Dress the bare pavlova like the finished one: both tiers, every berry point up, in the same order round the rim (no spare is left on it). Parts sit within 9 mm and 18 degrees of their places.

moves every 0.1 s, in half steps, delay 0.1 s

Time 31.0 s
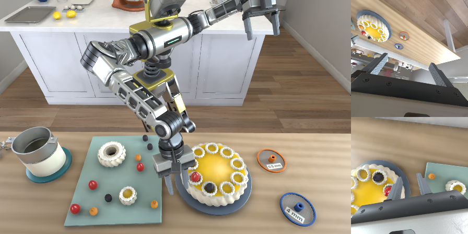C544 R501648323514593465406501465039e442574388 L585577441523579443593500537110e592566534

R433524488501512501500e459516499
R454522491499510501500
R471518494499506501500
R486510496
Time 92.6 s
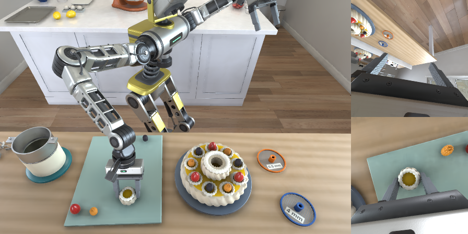C544 R465664327501593462400500497056e420580394 L597577466535579449582500557110e583566558

R507454502
R518444505503496500500
R545442514503490500500
R570448521500484500500
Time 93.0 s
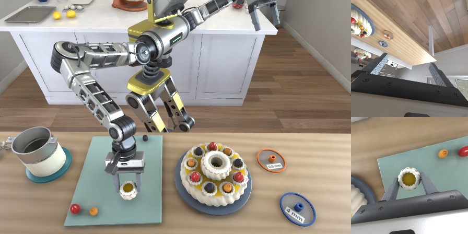C544 R468654328502593463400500495056e419577396 L597577466535579449582500557110e583566558

R585458526500480500500
R592466527500478500500
R595472528500476500500
R595474528500476500500e527586462
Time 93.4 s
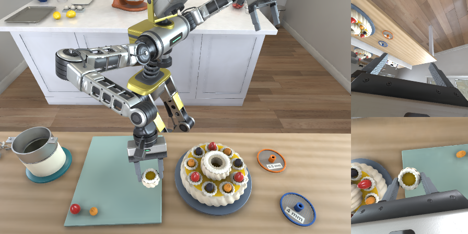C544 R487645334507593464402499479056e422581392 L597577466535579449582500557110e583566558

R578478524500478500500e535626461
R560482516500484500500e550646469
R553482514500486497500e563620478
R568478519499484499500e577580481
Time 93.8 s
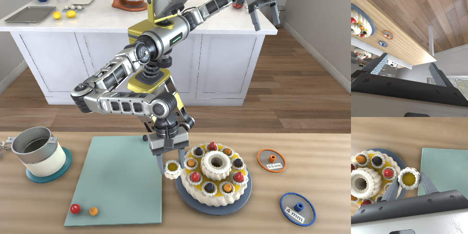C544 R505640339514593466407500463056e434612383 L597577466535579449582500557110e583566558

R582474525500480500500e594556482
R595470528500476500500e600536485
R596472529500476500500e590502486
R586474527500480500500e569484489
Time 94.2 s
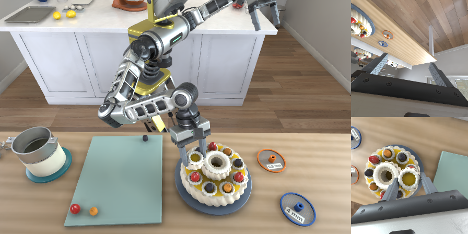C544 R522635344518593468414500450056e450620380 L597577466535579449582500557110e583566558

R574478522499484499500e563488495
R557488519499488499500e551498500
R539498513500494500500e531500502
R521502505500496500500
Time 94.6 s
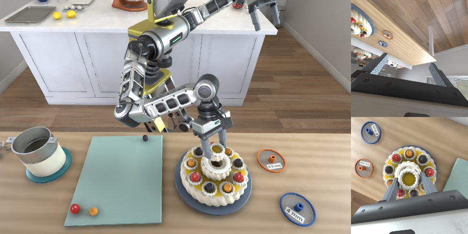C544 R538631349521593470420499440056e466618379 L597577466535579449582500557110e583566558

R508502500
hold
hold
R499518501500500497500
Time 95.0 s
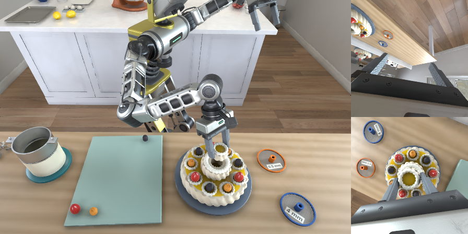C544 R539631349522593470420499440056e467618379 L597577466535579449582500557110e583566558

R500538500
R499542499
R500534500
R500526500
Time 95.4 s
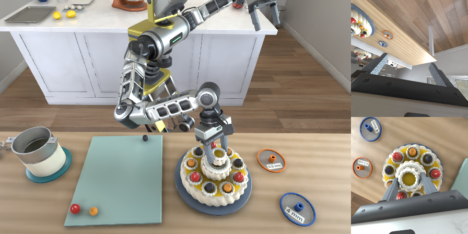C544 R539639349523593470420500440056e464620379 L597577466535579449582500557110e583566558

R500520500
R500512500
R500506500500500500510
hold
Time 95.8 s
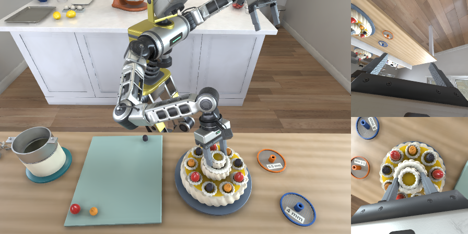C544 R539642349523593470420500440056e463622380 L597577466535579449582500557110e583566558

hold
hold
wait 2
R500488500500502500500
R497472500
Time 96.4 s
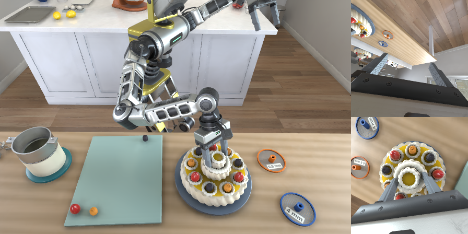C544 R539642349523593470420500440066e463621380 L597577466535579449582500557110e583566558

R489456497500502500500
R476450492500504500500
R444466483500510500500
R414488473499516501500
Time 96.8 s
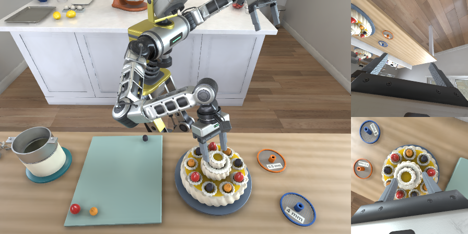C544 R535633347522593470418501442066e463619379 L597577466535579449582500557110e583566558

R400506469500520500500
R398518468500522500472
R400520469500524500500
R400520469500524500500
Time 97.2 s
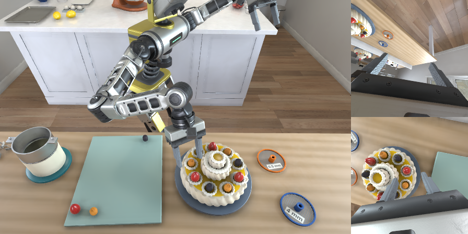C544 R513635341517593466410500456046e443613380 L597577466535579449582500557110e583566558

R400518469500524500500
R401516471500526500500
R399518472501526501500
R398518471501526501500
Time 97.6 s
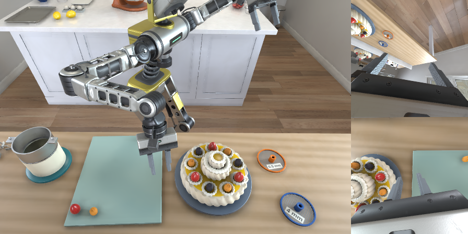C544 R488640334509593463403500476038e421588391 L597577466535579449582500557110e583566558

R398518468500526500500
R398518468500526500500
R398520471500526500500
R400520469500524500500e480486523
